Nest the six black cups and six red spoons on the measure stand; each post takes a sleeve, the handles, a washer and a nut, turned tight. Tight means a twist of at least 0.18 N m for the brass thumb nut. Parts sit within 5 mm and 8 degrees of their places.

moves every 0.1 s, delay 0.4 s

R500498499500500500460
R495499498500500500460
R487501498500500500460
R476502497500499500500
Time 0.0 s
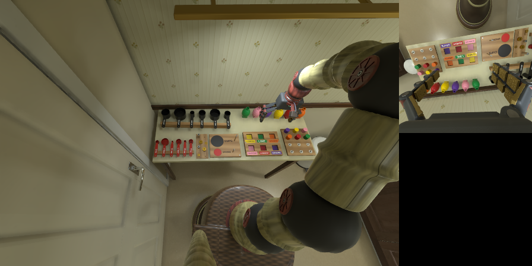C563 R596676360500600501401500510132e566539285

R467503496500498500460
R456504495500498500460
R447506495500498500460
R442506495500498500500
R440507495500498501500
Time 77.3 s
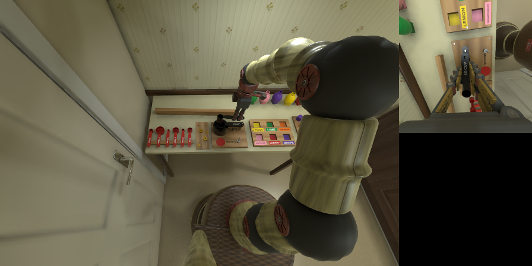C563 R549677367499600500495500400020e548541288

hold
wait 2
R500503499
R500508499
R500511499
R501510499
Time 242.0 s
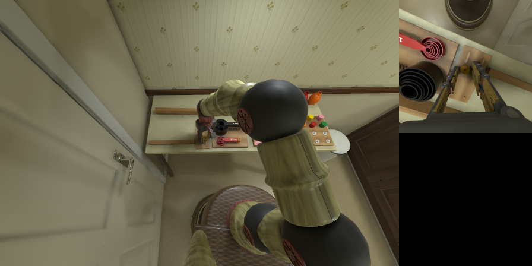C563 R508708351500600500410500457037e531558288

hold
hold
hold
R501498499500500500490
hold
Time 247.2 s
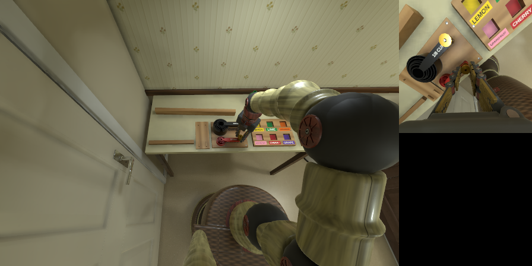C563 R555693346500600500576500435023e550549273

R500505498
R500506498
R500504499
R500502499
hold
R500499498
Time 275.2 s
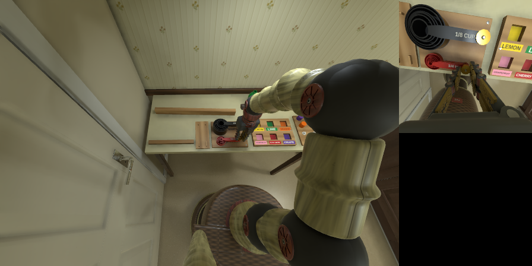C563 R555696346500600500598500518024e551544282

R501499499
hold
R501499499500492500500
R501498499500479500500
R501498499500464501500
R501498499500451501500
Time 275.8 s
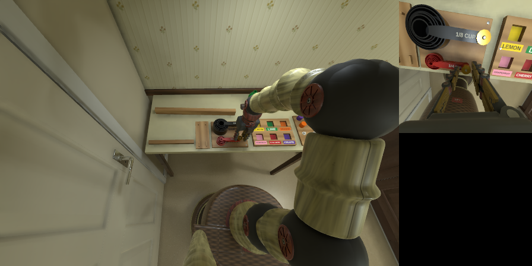C563 R555696346500600500598500519035e551544282

R502499499500443501500
R502499499500440501500
R502499499500440501500
R501498499500441500500
R501498499500441500500
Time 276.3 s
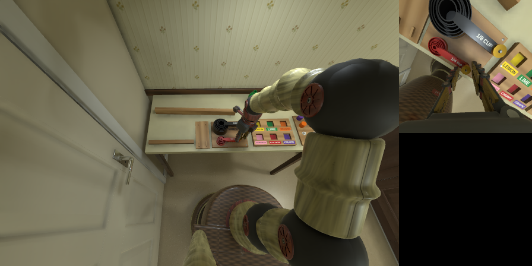C563 R555696346500600500571500570035e551544282

R501498499500440501500
R501499500500440501500
R501499500500440501500
R501499500500440501500
R501499499500440500500
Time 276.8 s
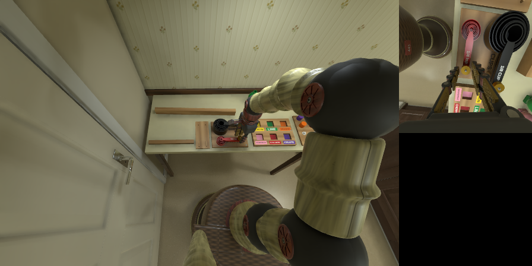C563 R555696346501600500481500598035e551544282

R501499499500440500500
R500498499499441500500
R500498500499441501500
R500499500500440501500
R501499499500440501500
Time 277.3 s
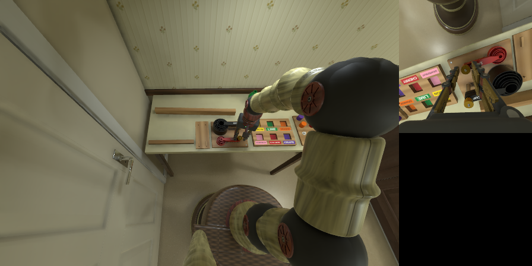C563 R555696346500600500402500517035e551544283

R500499498500440500500
R500498498500440500500
R500498498500440501500
R500498499500446501480
R501499499500456501500
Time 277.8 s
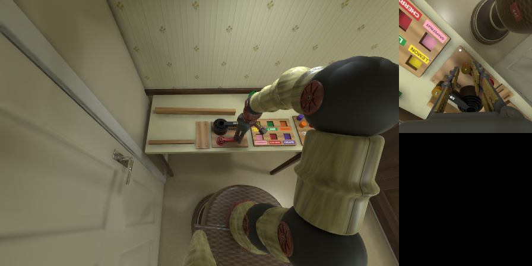C563 R555696346500600500431500428035e551544283

R501499499500471500500
R501499499500487500500
R500499499500504500500
R501498499500520500500
R501498499500535500500
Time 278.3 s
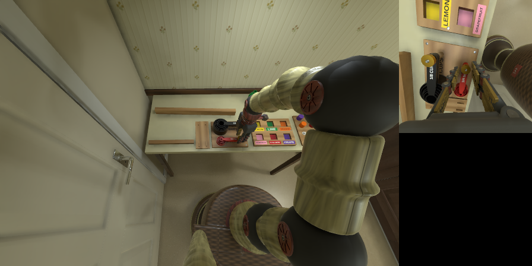C563 R555696346500600500528500404035e551544283

R501498500501548500500
R502498500501556499500
R502498500501558499500
R502498499500558499500
R502498499500559499500
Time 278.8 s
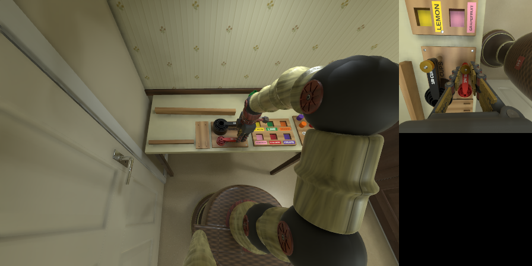C563 R555697346500600499498499400024e551544284

R502498499501553499500
R502498498501543499500
R501498498501535499500
R501498498500532499500
R501498498500531500500
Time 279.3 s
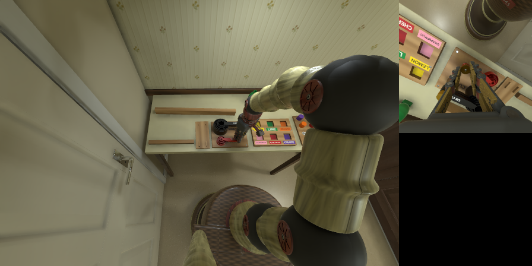C563 R555697346500600499412500452023e551544284

R501498498500530500500
R501498498500530499500
R501498498500530499500
R501498498500525500500
R501498498500515500500
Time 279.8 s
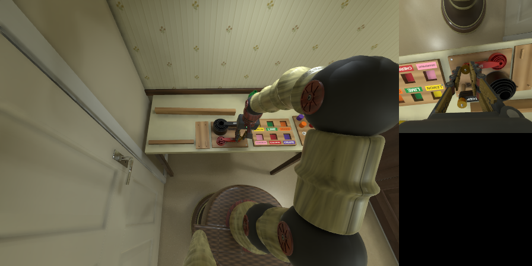C563 R555697346500600500401500513023e551544283

R501498498500507500500
R501498499500503500500
hold
hold
hold
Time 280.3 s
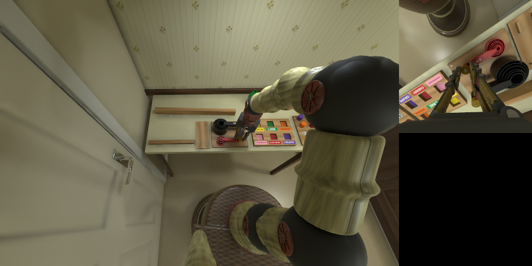C563 R555697346500600500414500551023e551544283

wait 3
R502498499500511500500
R502498499500521500500
R502498499500525500500
R502498499500524499500
R502498499500518499500
R502498499501511499500
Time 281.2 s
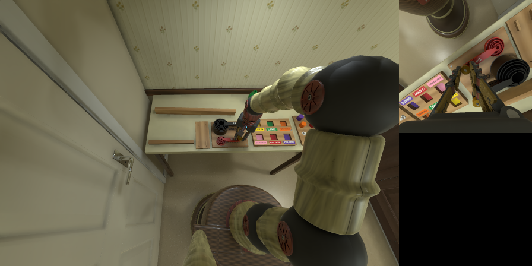C563 R555697346500600500417500556023e551544283

hold
R502498500500502500500
hold
hold
R502498500501501499513
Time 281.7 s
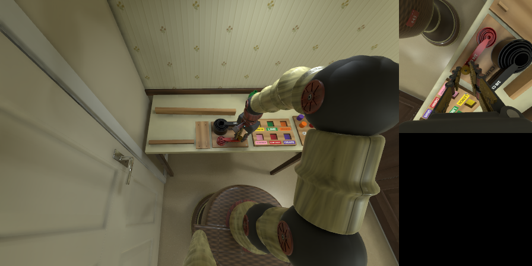C563 R556696346500600500439500580023e552544283

hold
hold
R502498499500500500500
hold
hold
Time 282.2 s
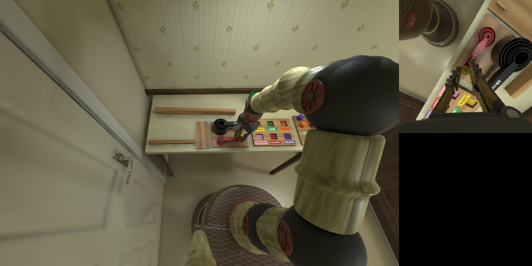C563 R555697346500600500442500581023e552544283

hold
hold
hold
R501491499500500500524
R501482499
